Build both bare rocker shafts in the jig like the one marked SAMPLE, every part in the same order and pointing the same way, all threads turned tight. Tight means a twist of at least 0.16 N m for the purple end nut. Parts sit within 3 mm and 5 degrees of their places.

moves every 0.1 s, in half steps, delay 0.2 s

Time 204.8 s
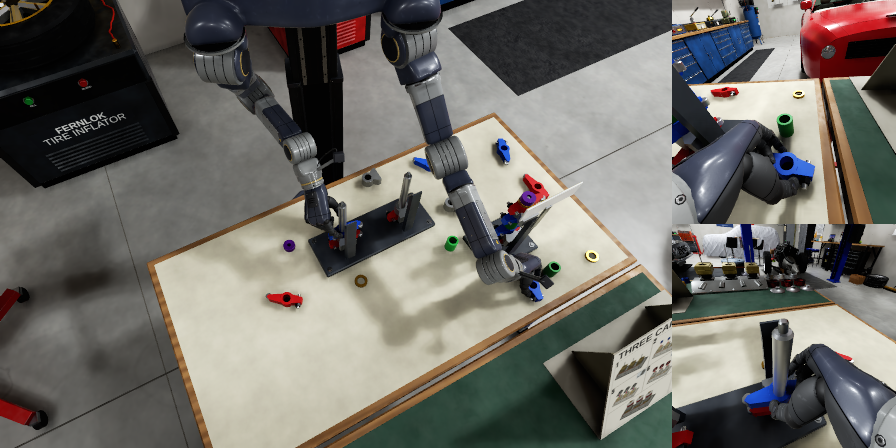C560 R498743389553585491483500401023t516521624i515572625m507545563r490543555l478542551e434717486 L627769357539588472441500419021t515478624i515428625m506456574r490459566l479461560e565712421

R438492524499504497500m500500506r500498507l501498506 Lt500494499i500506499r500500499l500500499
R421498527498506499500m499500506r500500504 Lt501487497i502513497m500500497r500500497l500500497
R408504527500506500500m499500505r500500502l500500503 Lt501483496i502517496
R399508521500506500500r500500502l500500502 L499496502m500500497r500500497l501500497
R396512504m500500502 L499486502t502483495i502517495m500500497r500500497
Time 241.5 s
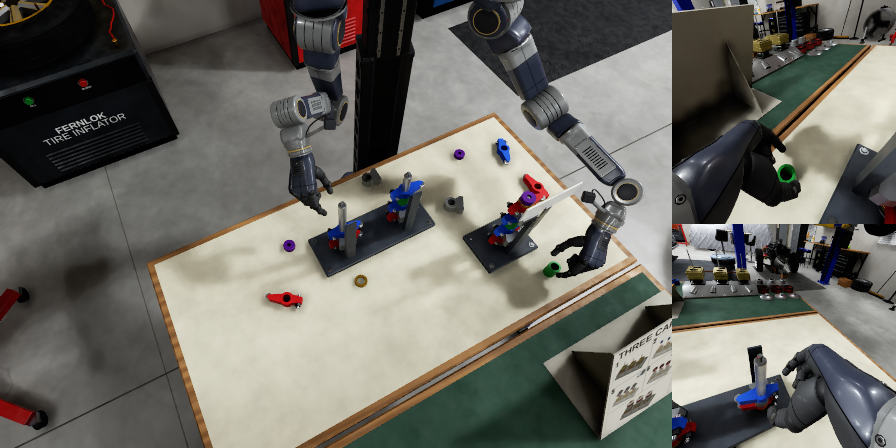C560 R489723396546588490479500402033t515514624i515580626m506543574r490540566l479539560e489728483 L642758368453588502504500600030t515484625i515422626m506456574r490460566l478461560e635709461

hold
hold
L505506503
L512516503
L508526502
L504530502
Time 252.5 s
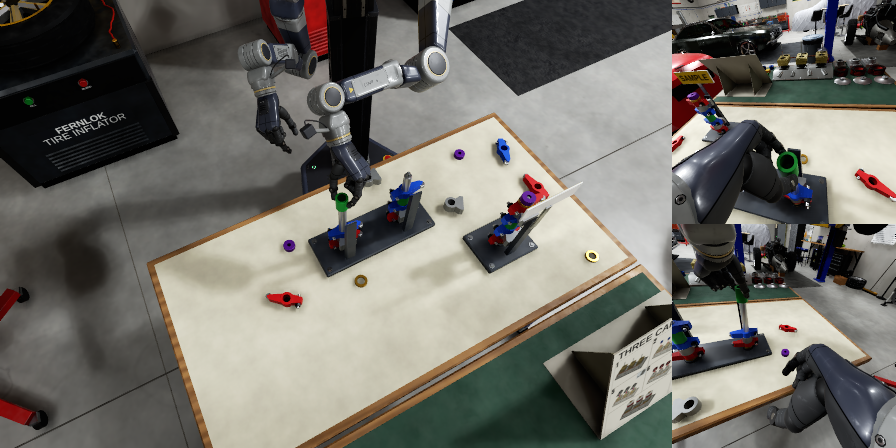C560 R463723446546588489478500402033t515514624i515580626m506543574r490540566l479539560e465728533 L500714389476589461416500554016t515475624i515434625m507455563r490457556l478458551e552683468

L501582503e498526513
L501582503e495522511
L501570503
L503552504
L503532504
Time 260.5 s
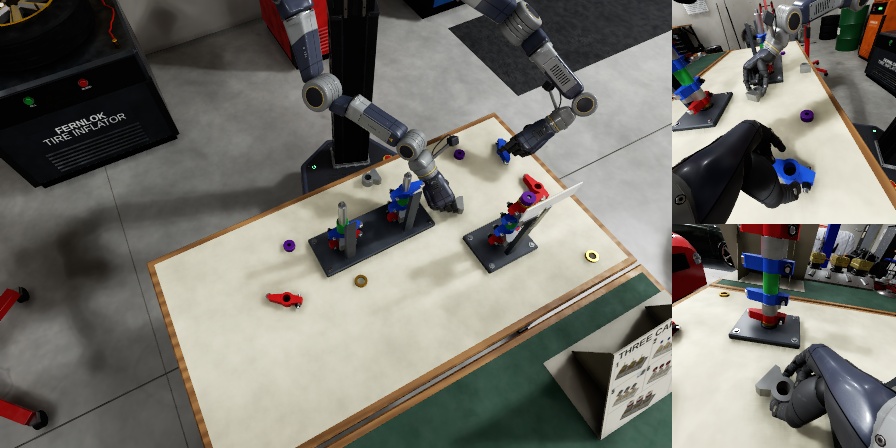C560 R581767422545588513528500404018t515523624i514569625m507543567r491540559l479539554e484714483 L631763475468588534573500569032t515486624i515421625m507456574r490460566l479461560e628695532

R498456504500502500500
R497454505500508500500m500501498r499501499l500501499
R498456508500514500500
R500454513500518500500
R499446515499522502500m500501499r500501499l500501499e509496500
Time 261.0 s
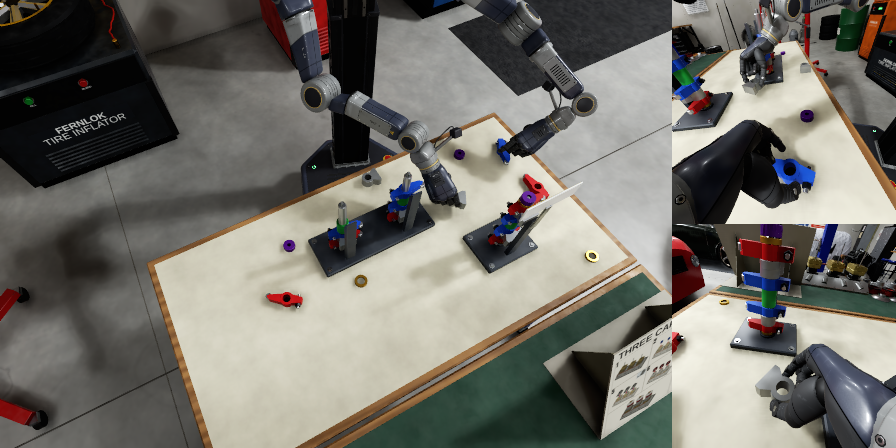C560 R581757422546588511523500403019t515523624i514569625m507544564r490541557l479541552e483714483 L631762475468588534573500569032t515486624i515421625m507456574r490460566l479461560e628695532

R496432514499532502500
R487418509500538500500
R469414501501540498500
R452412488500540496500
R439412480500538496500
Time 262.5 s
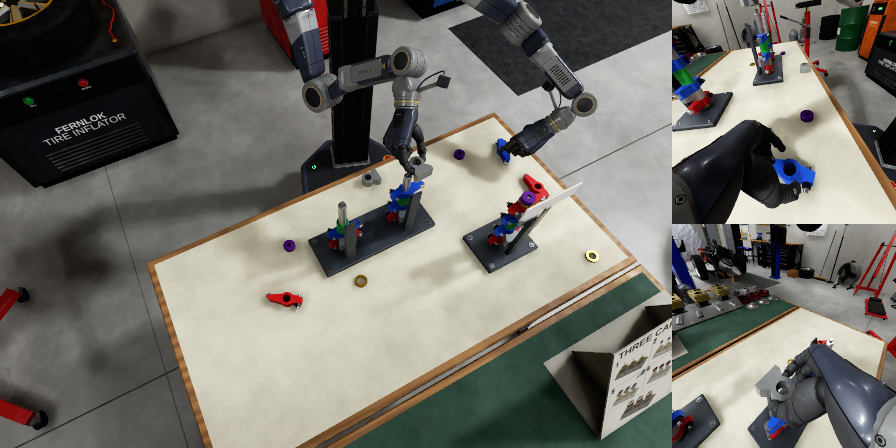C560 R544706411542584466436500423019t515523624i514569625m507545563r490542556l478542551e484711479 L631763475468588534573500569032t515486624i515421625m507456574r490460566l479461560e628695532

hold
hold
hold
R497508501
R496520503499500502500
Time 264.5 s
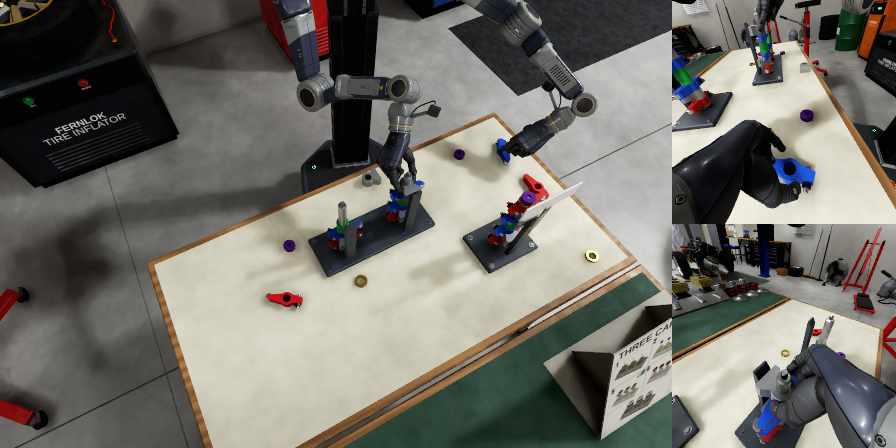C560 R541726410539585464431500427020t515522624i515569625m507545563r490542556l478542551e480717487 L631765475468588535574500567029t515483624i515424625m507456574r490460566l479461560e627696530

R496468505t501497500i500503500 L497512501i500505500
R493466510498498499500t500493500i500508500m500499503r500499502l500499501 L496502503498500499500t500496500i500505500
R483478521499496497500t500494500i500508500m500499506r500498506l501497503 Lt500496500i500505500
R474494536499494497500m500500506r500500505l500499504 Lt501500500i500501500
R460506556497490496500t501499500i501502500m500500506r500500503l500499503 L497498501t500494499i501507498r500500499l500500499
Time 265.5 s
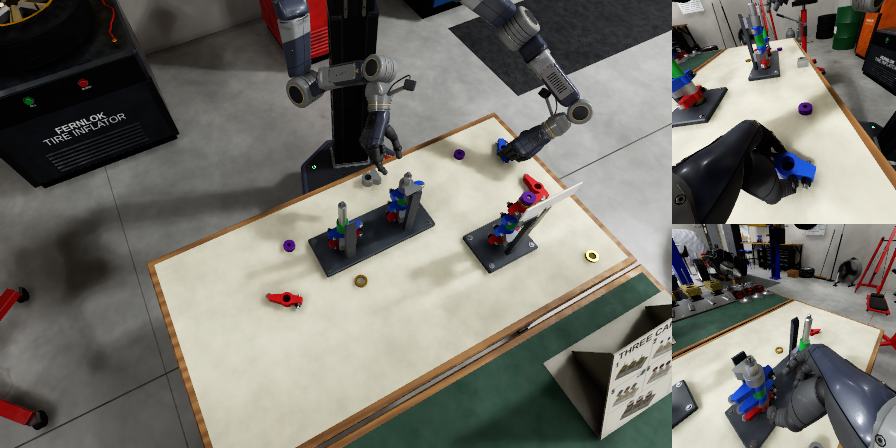C560 R528723430547581466441500419033t515514624i515580625m507544573r490541563l479539558e464728510 L631769475469588535574500567018t515477624i515432625m507456571r490460563l479461557e626696528

R435530582496482494500r500500502 L497468501t502483496m500500497r500500497l500500498
R442530572496482494500 L494462499500498500500m500500497r500500497l500500498
R447530561496484494500r500499501 L486460493500494500500
R449530551498484495500 L473464487500490500500m500500497r500499498l500499498e504498529
R448532544499482497500 L460462481500484500500e501502536
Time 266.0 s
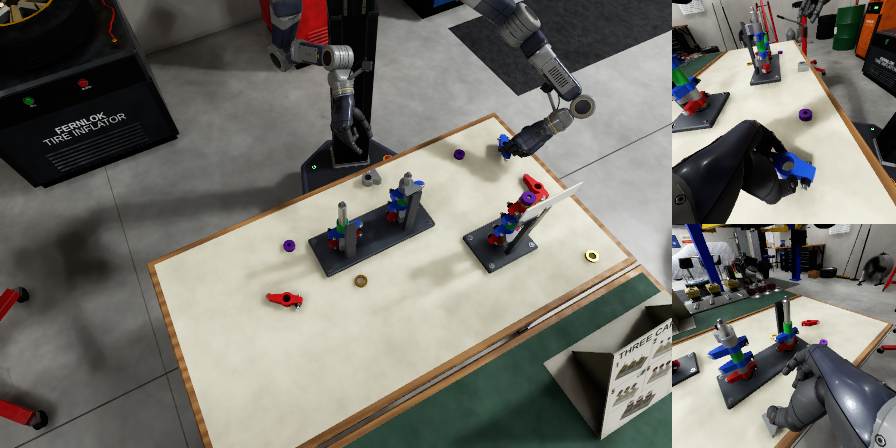C560 R513729450557577471454500411033t515514624i515580625m506543574r490541566l479539560e451725545 L630763475469588535574500567018t514477624i516432625m507456567r490460560l479461554e627696531

R450534536501482503500 L450454474500478500500e495508539
R453532524502482505500 L438446468500474500500m500499498r500499499l500499499e488512539
R457532511502480510500 L430442465500470500500e486514538
R460528492503478512500 L423438461500468500500e486516535
R465524477504476515500 L416436458500466500500t503483496r499499499e487514527
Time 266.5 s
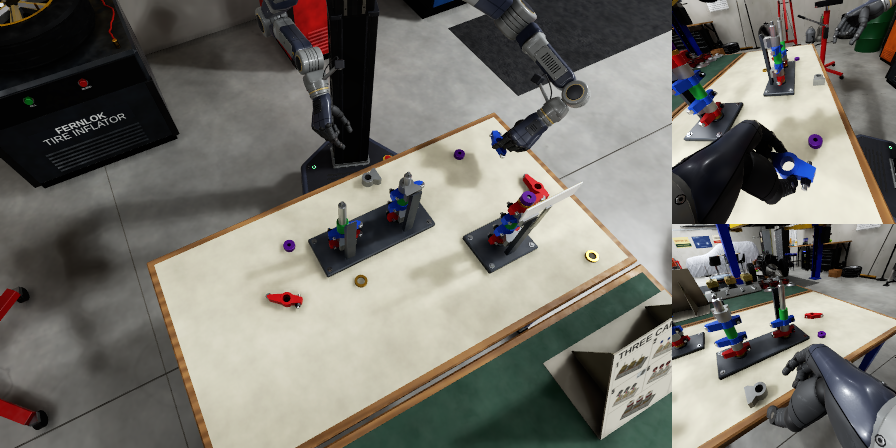C560 R498739462561577482472500404033t515514624i515580625m506543574r490540566l479539560e437711565 L617750467463588528560499580018t514477624i516432625m507455563r490459557l478459551e626698543

R468520465503474517500 L415436455500464500500e489512519
R469516459501476516500 L417438456499464502500e491508509
R476512462501480512500 L418442459499466502500e496504498
R481508471500484509500 L418446459500466500500e502502487
R486506482499488506500 L420448458500466500500e505500476
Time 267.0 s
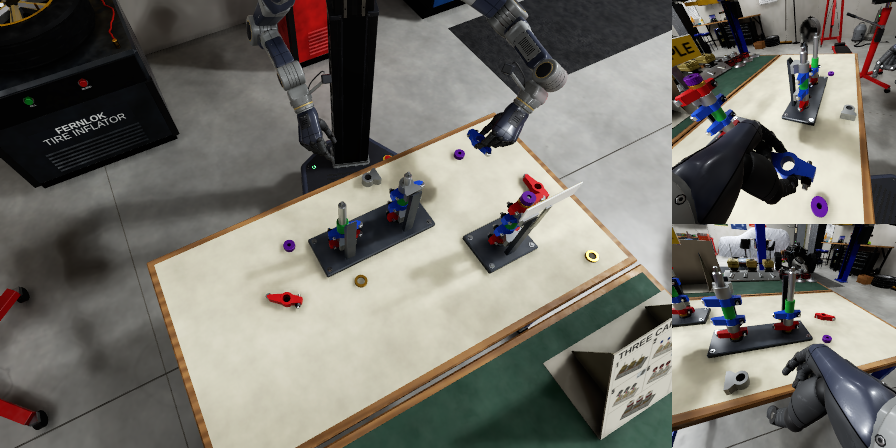C560 R489745454552585497494500400033t515514624i515580625m506543574r490540566l479539560e434718552 L595733454456589515531499595019t515477624i516432625m507455562r490458556l478459551e623700547

R491504491499494506500 L422452459500468500500e506496463
R495502496 L424456460498470499500e505496452
L425458458498470499500e503496437
R497500501500500500500 L425458458499468502500e498496424
L425460458499468502500
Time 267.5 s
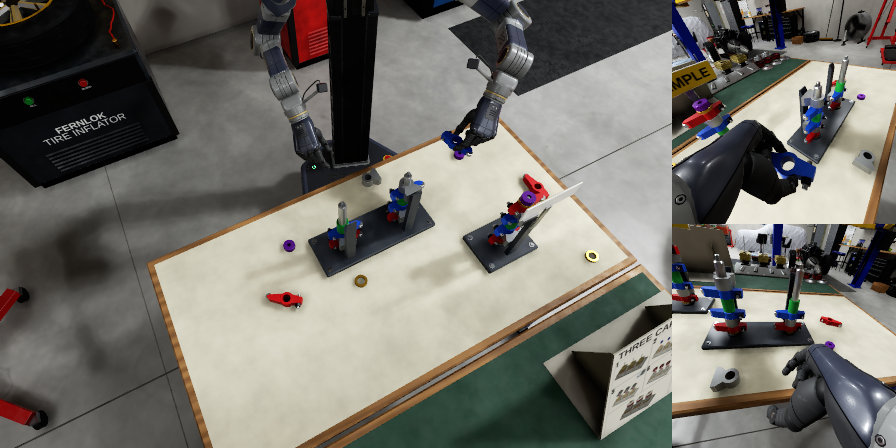C560 R487747450548588501502500400033t515514624i515580625m506543574r490540566l479539560e436720548 L574721442455589501502500600019t515477624i516432625m507455562r490458556l478459551e625699535

L428466457500470500500
L428468457500470500500
L428470457500470500500
L427472454500468500500e456478388
L420472449500466500500e439470381
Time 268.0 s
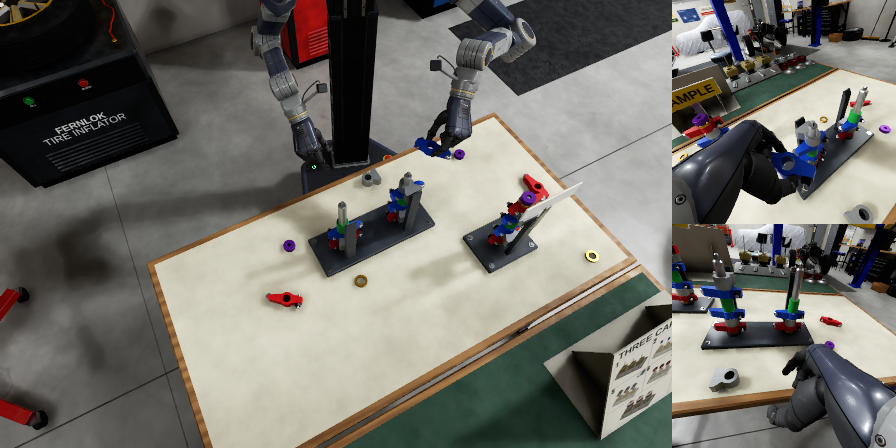C560 R487747450548588501502500400033t515514624i515580625m506543574r490540566l479539560e436720548 L554711428456589488474500597019t515477624i516432625m507455562r490458556l478459551e619698508

L411474445500462500500e419464377
L405478439500460500500e398460383
L401480438498460499500e382460398
L400486439498460499500e372458415
L404490441500460500500e366456432
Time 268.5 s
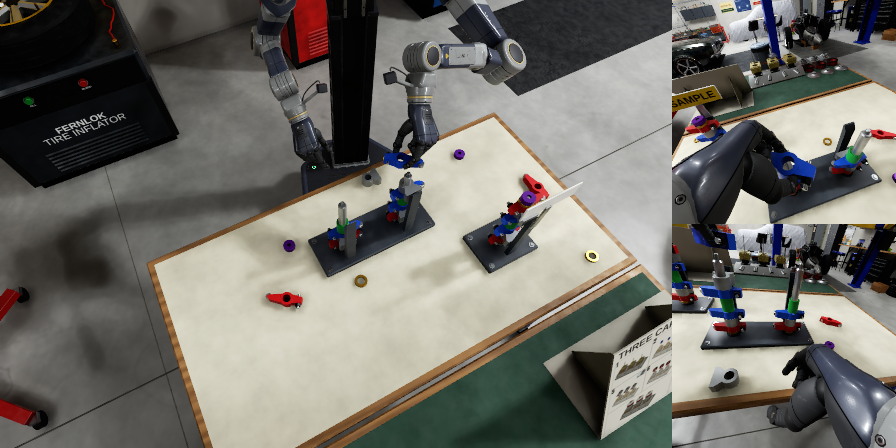C560 R487747450548588501502500400033t515514624i515580625m506543574r490540566l479539560e436720548 L531705412463590475443499582019t515477624i516432625m507455562r490458556l478459551e596688477

L408496446500462500500e367456450
L415502451498466499500e371462470
L432506461498472499500e390466485
L449508472500478500500
L464510478499484502500
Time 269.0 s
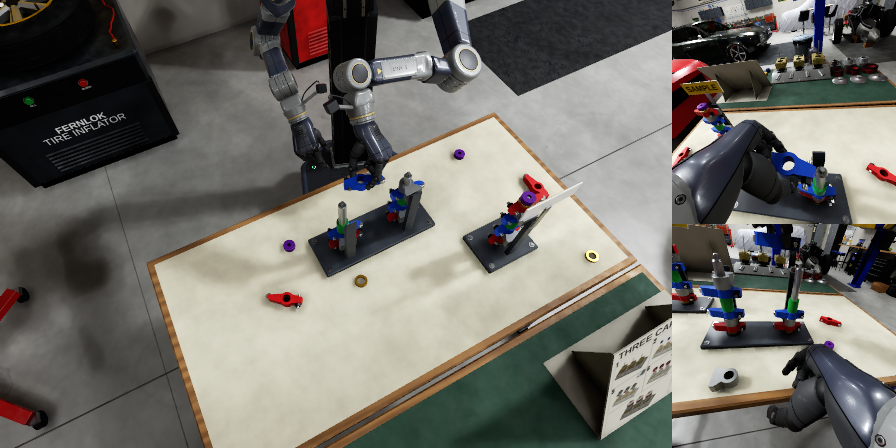C560 R486747450548588501502500400033t515514624i515580625m506543574r490540566l479539560e436720548 L507704395475590464418500557019t515477624i516432625m507455562r490458556l478459551e562677465

L474512485499490502500
L485512490500494500500
L491512496500496500500
L497508501t503484496r500499499
hold
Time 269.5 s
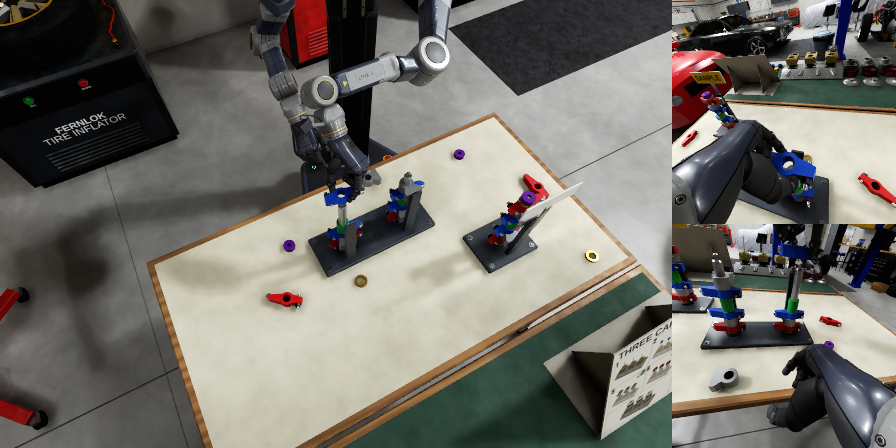C560 R487747450548588501502500400033t515514624i515580625m506543574r490540566l479539560e436720548 L499708390480590461411500547019t515477624i516432625m507455562r490458556l478459551e549674466

hold
hold
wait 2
R503500504 L505498503
hold
hold
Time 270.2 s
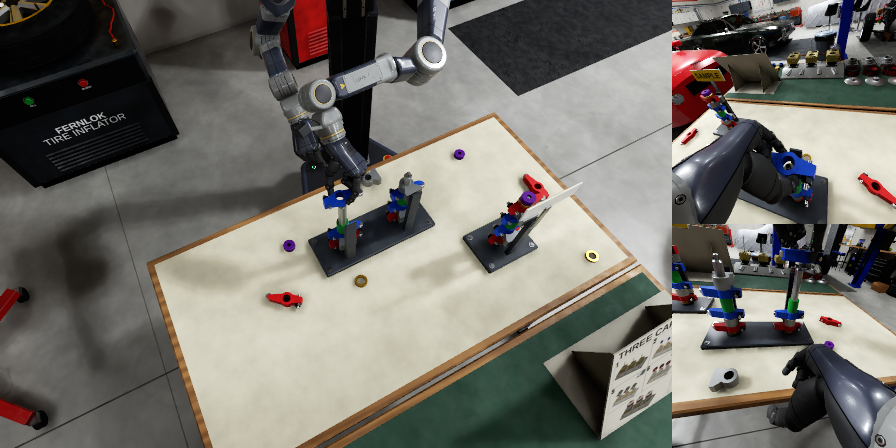C560 R487747450548588501502500400033t515514624i515580625m506543574r490540566l479539560e436720548 L499709390480590461411500546018t516477624i516432625m507455562r490457556l478459551e549674466

hold
L505498503501496498500
L509500500501494498500
L508508502
L504518502
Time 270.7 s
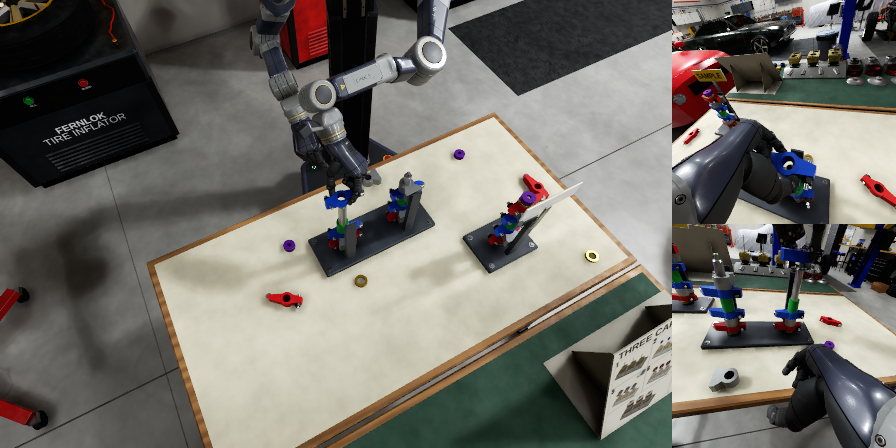C560 R487747450548588501502500400033t515514624i515580625m506543574r490540566l479539560e436719548 L500709389481590461410500544018t516477624i516432625m507455562r490457556l478459551e548674466

L504526502
L503530504
L503540504
L503550504
L502560501
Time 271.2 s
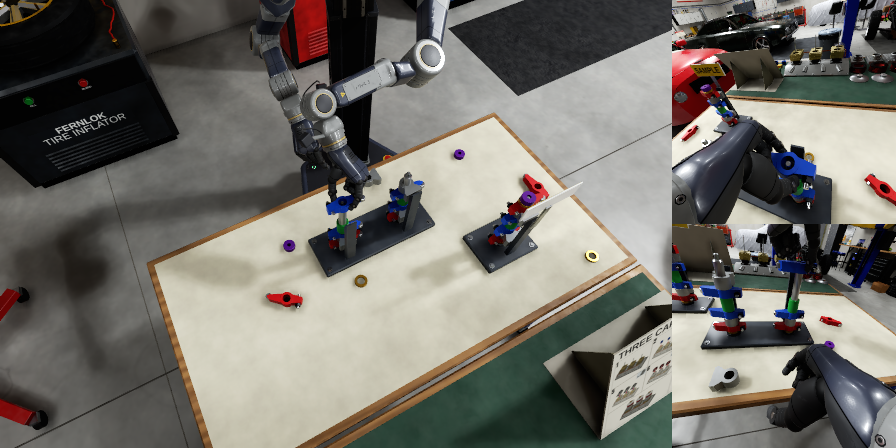C560 R487747450548588501502500400033t515514624i515580625m506543574r490540566l479539560e436719548 L500717389481590461410500544019t516477624i516432625m507455562r490457556l478459551e548678467

L504562502500498500500
L503550504500496500500
L503532504500496500500
L504512502
L504502502
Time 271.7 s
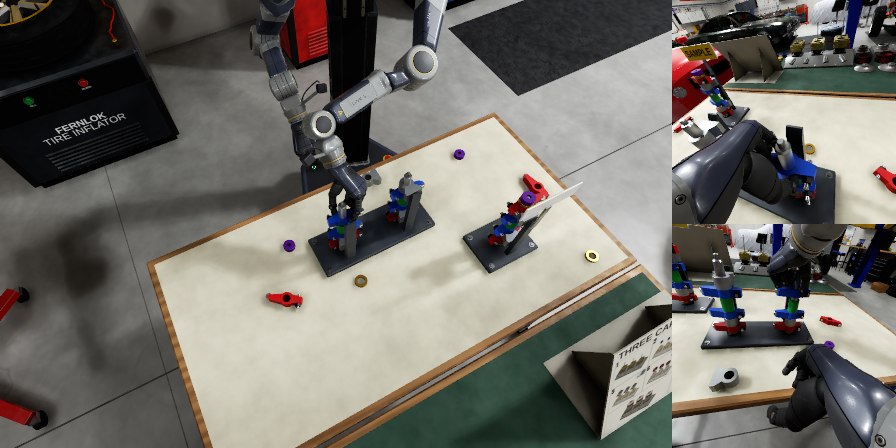C560 R487747450548588501502500400033t515514624i515580625m506543574r490540566l479539560e436720548 L500731389482590461409500542019t516477624i516432625m507455562r490457556l478459551e546682470

hold
Lt500483496
R504498502 Lt500487497i501512497
R512500499500498500500 Lt500496499i500504499
R521500497500494500500 L503494504t501501500i500499500
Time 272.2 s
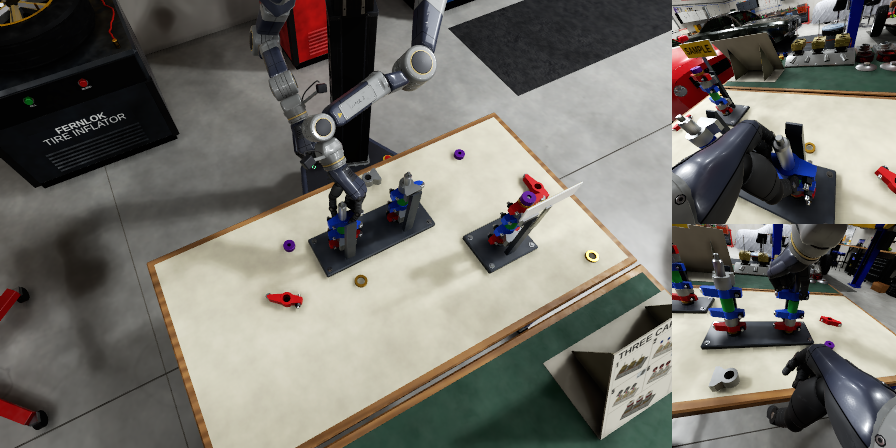C560 R487747450548588501502500400033t515514624i515580625m506543574r490540566l479539560e436720548 L500732389482590461409500542019t516478624i516433625m507455562r490457556l478459551e545683470

R537502491499490502500 L501486503t501502500i501498500e503488495
R553504485499488502500 L501476503t501502500i501497500
R570510487499490502500 L505466504t500503500i500496500
R580518489500492500500 L508462506t499506500i499491500m500501505r500500503l500500503
R586528492 L516466512t499504500m500502507r500501504l500501503
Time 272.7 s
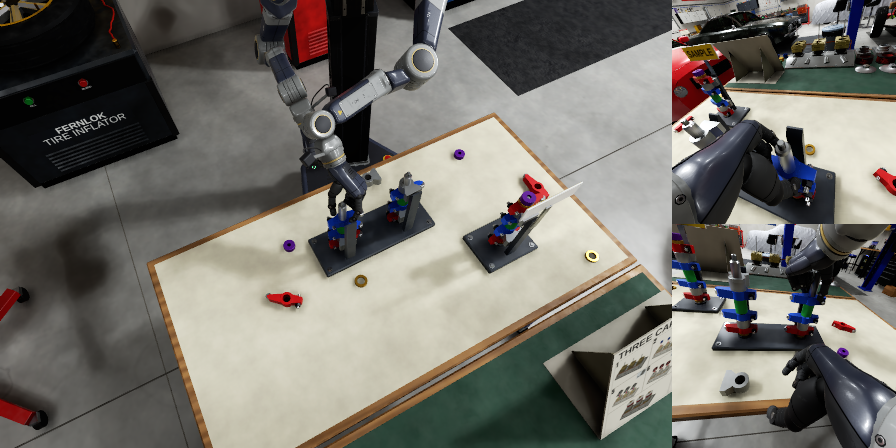C560 R498748447547588505510500401033t515514624i515580625m506543574r490540566l479539560e442724540 L501728389483590461409501542024t516481624i516429625m507455562r490457556l478459551e547681469

R582534495 L525470516500498500500m499501508r500502507l501502506
R568538497499502502500 L542470524500496500500t499501500i500498500m499500506r500501504l500501504
R549538499 L557466534m500500505r500499503l500500503
R529532500498502499500 L582462537499496502500m500500503r500500502l500500502e588516497
R513522502 L603462535499492502500r500500502e598514504
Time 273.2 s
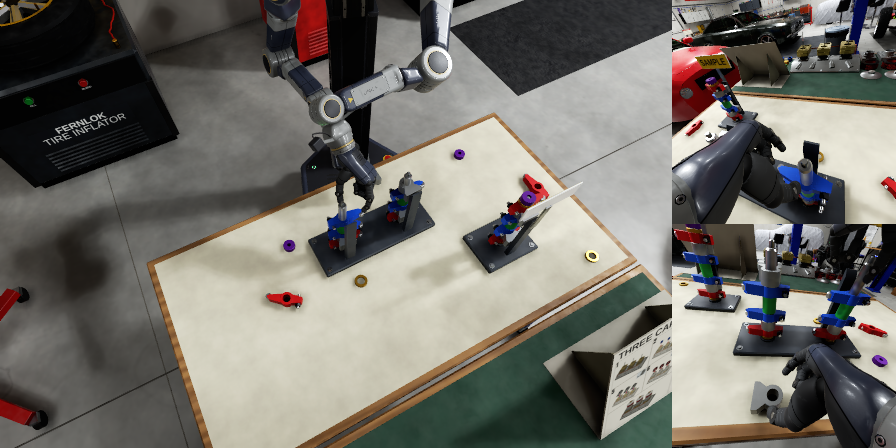C560 R517757445546589506511500401033t515514624i515580625m506543574r490540566l479539560e447727534 L508720393483590461408500540032t515485624i515421625m506457572r490459563l478460557e554681468

L618470527500490500500e598516513
L626478515500490500500r500501501l501500501e596514521
L629484508500490500500r500501501e592512526
L629488504498490499500e585512531
L628494501498490499500r500500501e580510536
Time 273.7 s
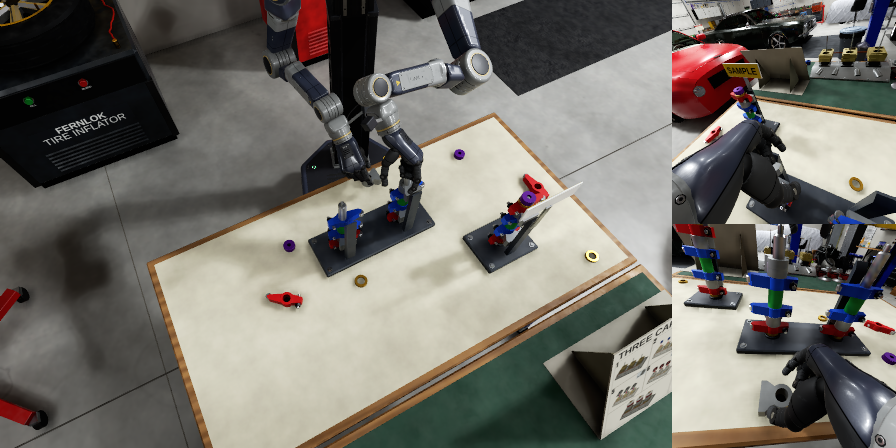C560 R519761445547588505511500401033t515514624i515580625m506543574r490540566l479539560e448727533 L541711400485590458405500532032t515486624i515421625m506457574r490459565l479460559e585687472

L628498501500488500500e574508540
L627504507500488500500e569512546
L625510513498488499500e565518555
R501500503 L621522524498488499500e559524563
L616536535498488499500e554528572
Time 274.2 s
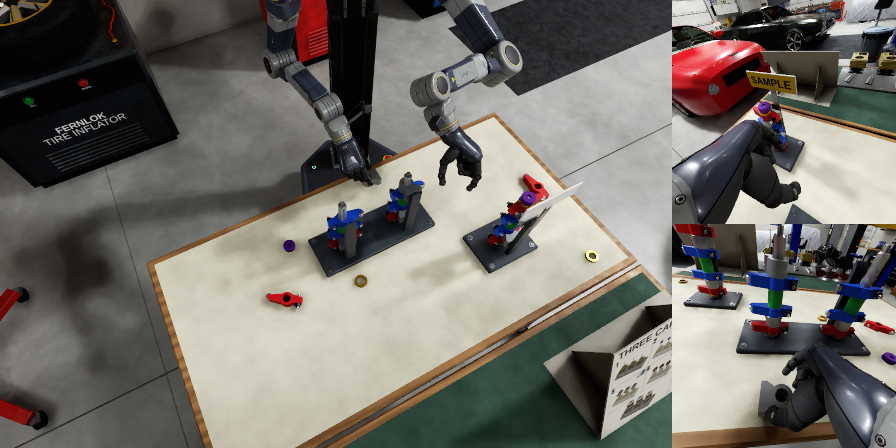C560 R519761445547588505511500401033t515514624i515580625m506543574r490540566l479539560e448727533 L573712401489589457403500524032t515486624i515421625m506457574r490459566l479460559e602689481

L607548544497488501500e546536581
L600556550497490501500e535538585
L597562553498490499500e526538590
L594564553500492500500e518534588
L592566554500492500500e511532589
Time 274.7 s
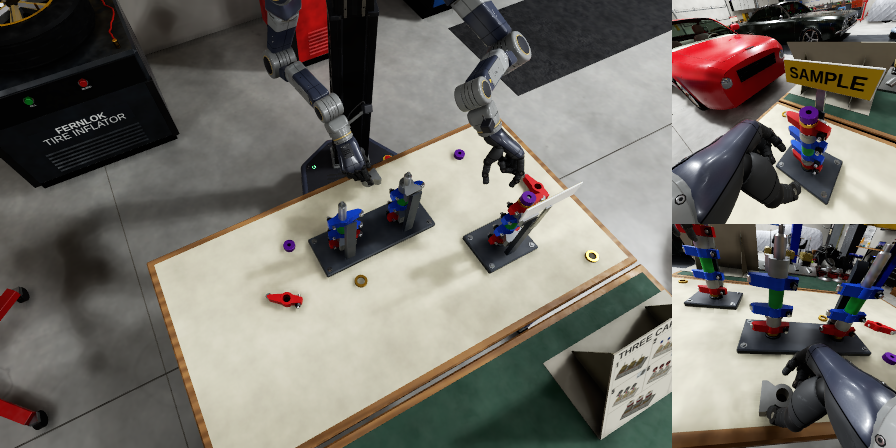C560 R520761445547588505511500401033t515514624i515580625m506543574r490540566l479539560e448727533 L606726413494588454401500512032t515486624i515421625m506457574r490459566l479460559e617700508

L593568555498492499500e505528587
L593568555499494497500e499524581
L592568554500494500500e494520574
L588568553500494500500e492514565
L582570550500494500500e490512553
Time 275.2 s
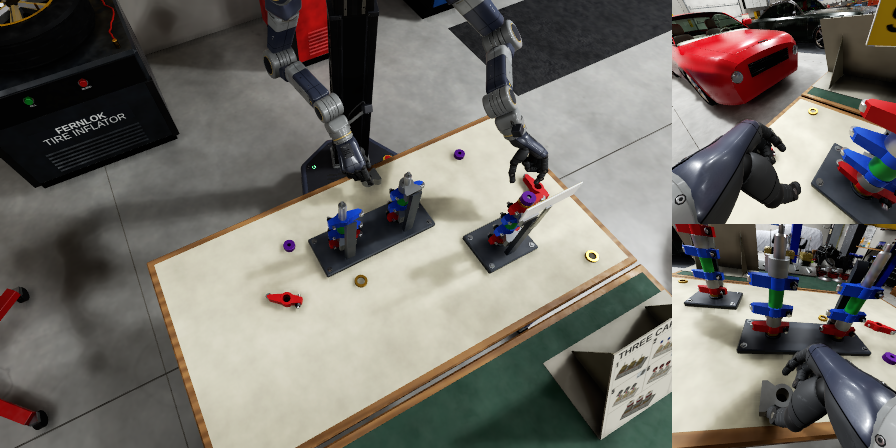C560 R520761445547588505511500401033t515514624i515580625m506543574r490540566l479539560e448727533 L632745428497588453400500506032t515486624i515421625m506457574r490459566l479460559e618707531

L568562543500494500500e491510538
L551552533e491506524
L531536519499498497500e494504513
L515522511
L504510506
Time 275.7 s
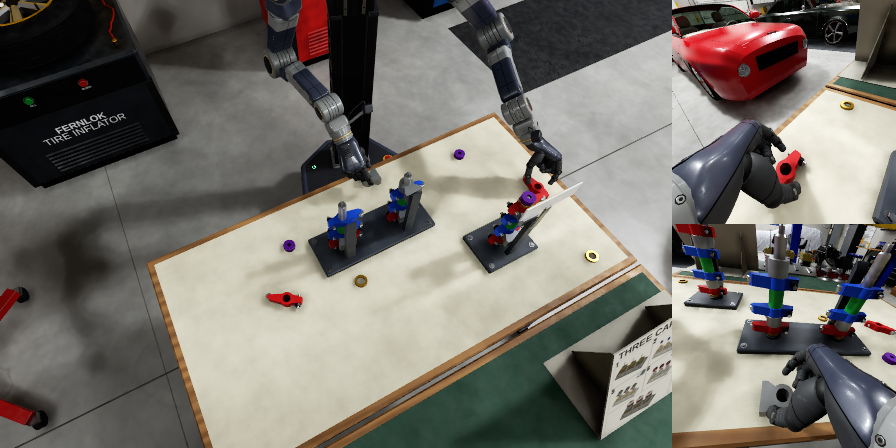C560 R520761445547588505511500401033t515514624i515580625m506543574r490540566l479539560e448727533 L649761438499588453400500502032t515486624i515421625m506457574r490459566l479460559e615710541

R497498501
hold
L497498501
hold
hold
L497498501
R496500500 L496498500
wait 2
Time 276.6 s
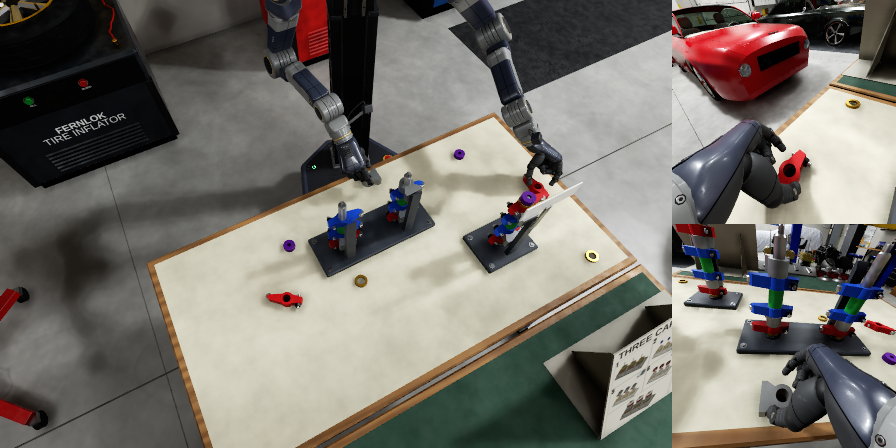C560 R519761445547588505511500401033t515514624i515580625m506543574r490540566l479539560e448727533 L650762438499588453400501502032t515486624i515421625m506457574r490459566l479460559e615710541

hold
R496512503t500505500i500495500
R496526503
R496530503t500505500i500495500
R497522501t500504500i500495500
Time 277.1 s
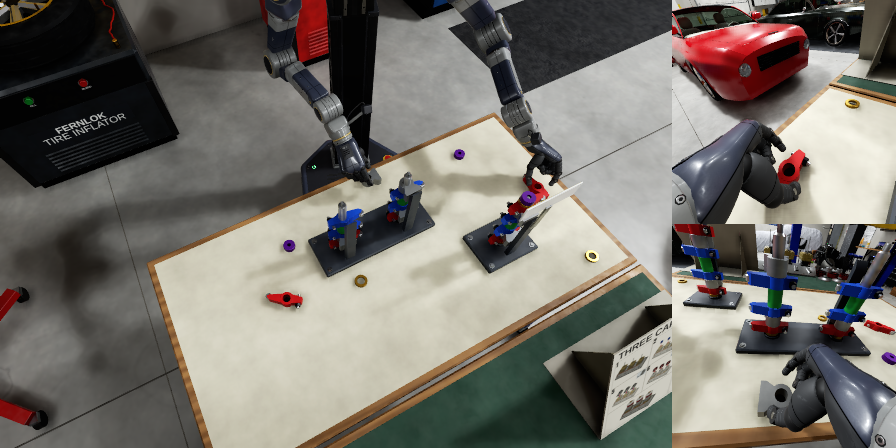C560 R519762445547588505511500401031t515515624i515579625m506543574r490540566l479539560e448727533 L649762438499588453400501502032t515486624i515421625m506457574r490459566l479460559e615710541

R497512501t500504500i500495500
Rt499500500i500495500
Rt500498500i500495500
Rt500504499i500496499
Rt501514498i501488497m500500498r500501498l500501498
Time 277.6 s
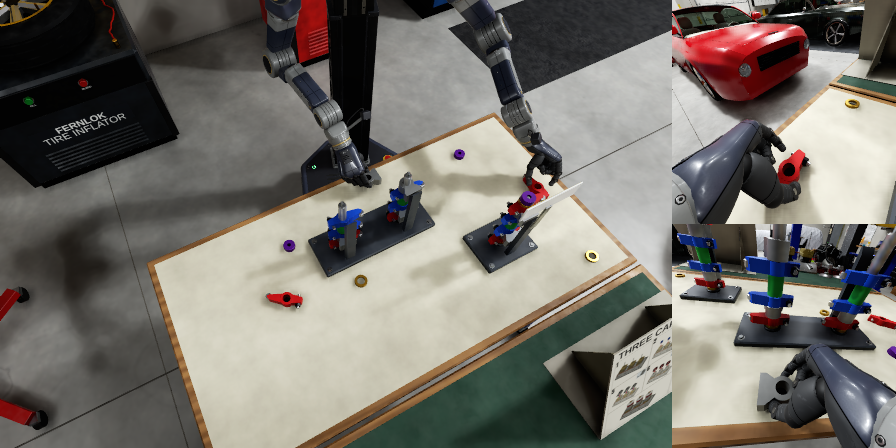C560 R519767445547588505511500401022t515520625i515571626m507543574r490540566l479539560e447727534 L649762438499588453400501502032t515486624i515421625m506457574r490459566l479460559e615710541

Rt502522495i503481494m500500497r500500497l501500497
Rt502523494i503479493m500500497r500500497l501500497
Rt502523494i503477493m500500497r500500497l501500497
Rm500500497r500500497
Rm500500497r500500497l500500498
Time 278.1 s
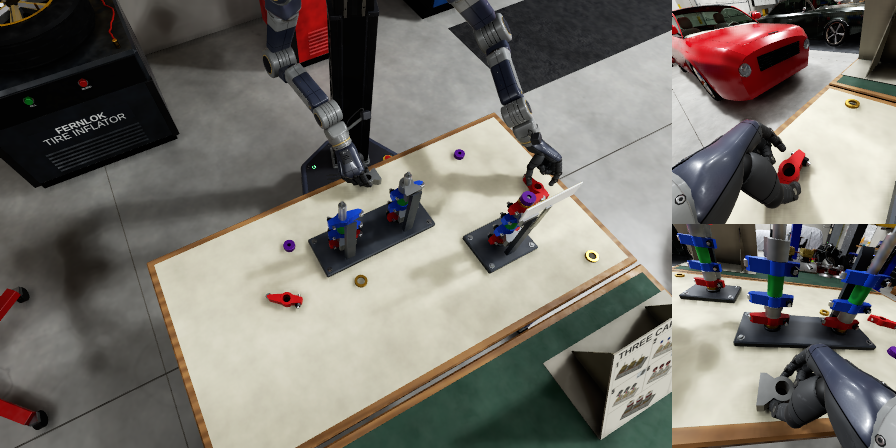C560 R519767445547588505511500401019t515522624i516568625m507544571r490540563l479539557e447727534 L649762438499588453400501502032t515486624i515421625m506457574r490459566l479460559e615710541

R499488502m500500497r500500497l500500498
R499478502
R496468503500502500500m500500497r500501497l500501498
R496462505501504498500
R490466513502506496500m500500497
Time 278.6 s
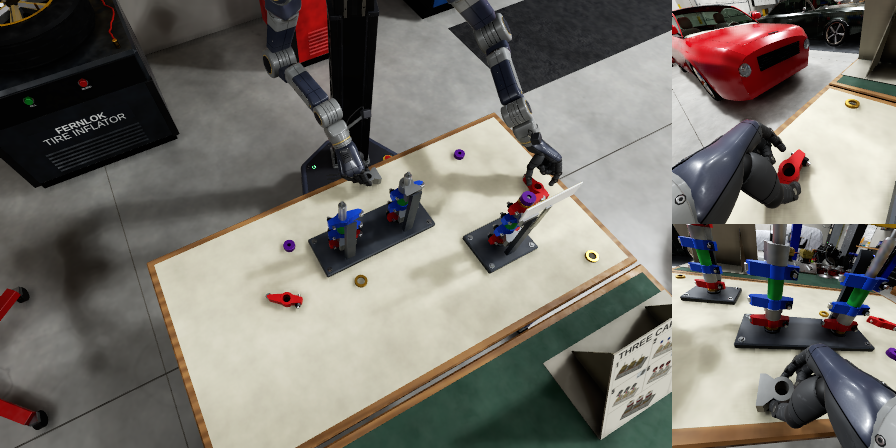C560 R519764445547588505510500401019t515522624i515568625m507544567r491540559l479539553e447727534 L649762438499588453400501502032t515486624i515421625m506457574r490459566l479460559e615710541

R483472521501512494500m500501498r499501499l500501499
R477472529500518491500
R473470534499522488500
R469468538500522487500r500502499l500501499
R469468543499524484500e453470544
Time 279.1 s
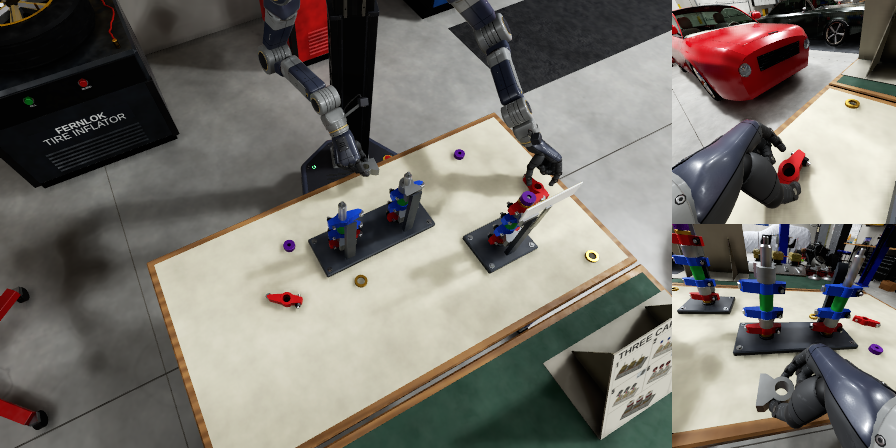C560 R515756450551586499499500400019t515522624i515568625m507545563r490541557l478541551e440724540 L649762438499588453400501502032t515486624i515421625m506457574r490459566l479460559e615710541

R463464549497530483500e453458562
R456460556496536480500e465446583
R456456556494540480500e485440597
R461456550495538482500
R469458534495534487500
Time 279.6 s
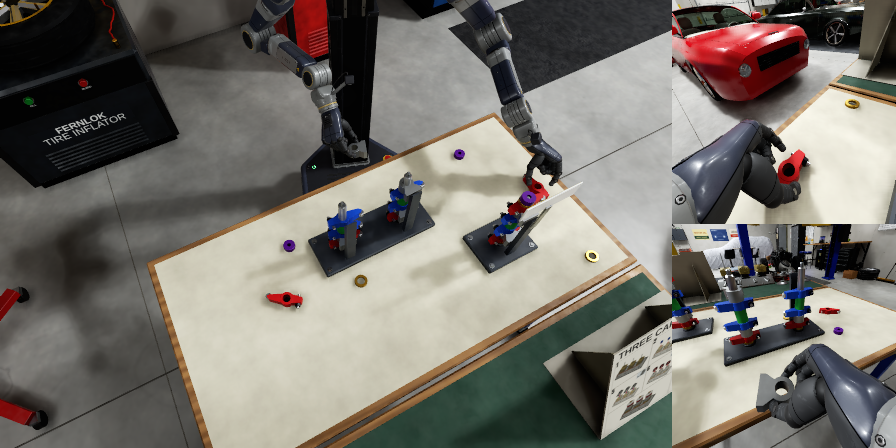C560 R505746462561577481471500404019t515522624i515568625m507545563r490543556l478542551e430711559 L649762438499588453400501502032t515486624i515421625m506457574r490459566l479460559e615710541

R476464518495532491500
R481462502494532493500
R482456487496532494500
R486456469501532498500
R494460453501530503500
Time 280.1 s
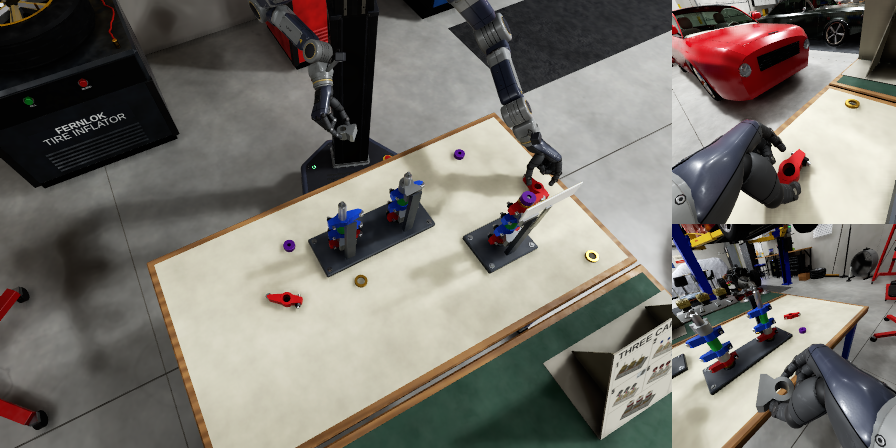C560 R498734466559569457441500419019t515522624i515568625m507545563r490543556l478542551e440704575 L649762438499588453400501502032t515486624i515421625m506457574r490459566l479460559e615710541

R503464437505526504500
R509464425508524506500e568592371
R510462423508520506500e549580340
R508466426506518505500 L497498501
R507466430505518504500
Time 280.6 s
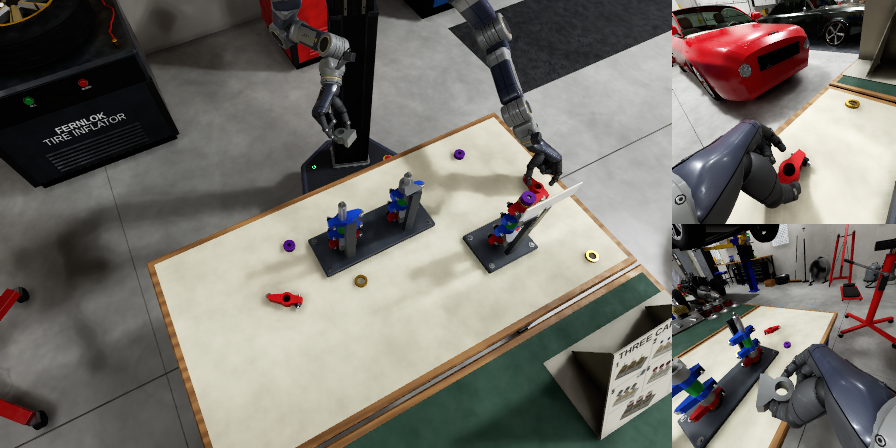C560 R498724450543572446422500437019t515522624i515568625m507545563r490543556l478542551e457725547 L649762438499588453400501502032t515486624i515421625m506457574r490459566l479460559e615710541

R505464434505518504500
R507460435504518502500
R509456429502516501500
R508454422502518501500
R504452411502520501500
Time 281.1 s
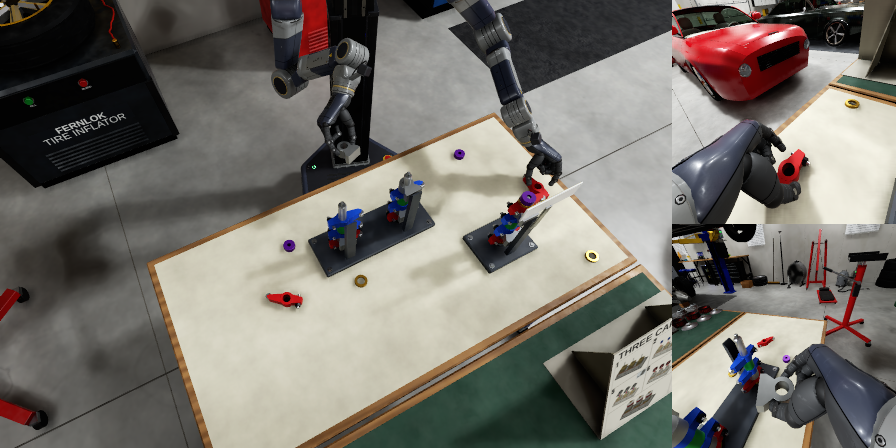C560 R500714430531576443413500451019t515522624i515568625m507545563r490543556l478542551e458726501 L649762438500588453400501502032t515486624i515421625m506457574r490459566l479460559e615710541

R502456402504522500500
R497466399508526502500
R492476405510526502500
R489486420508522502500
R490496438508518502500
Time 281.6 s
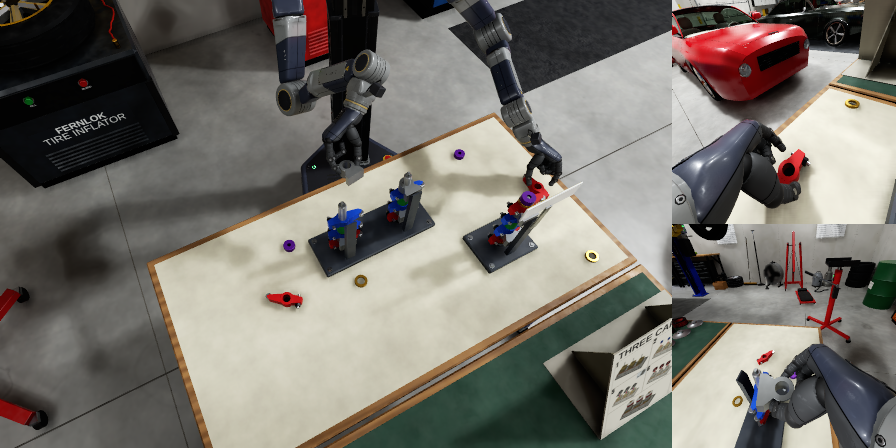C560 R501705404517580442404500471019t515522624i515568625m507545563r490543556l478542551e469711474 L649762438499588453400501502032t515486624i515421625m506457574r490459566l479460559e615710541

R490502451506514501500
R492506465504510502500
R494512480502506501500
R495512491502504501500
hold
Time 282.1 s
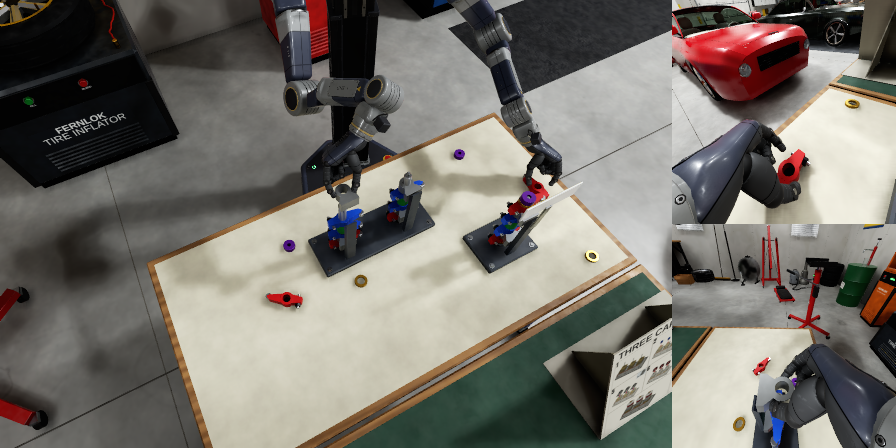C560 R499705389508584446401500485019t515522624i515568625m507545563r490543556l478542551e474703467 L649762438499588453400501502032t515486624i515421625m506457574r490459566l479460559e615710541

R497498501
hold
hold
R496508503498498499500e490504502
R497518505498496499500
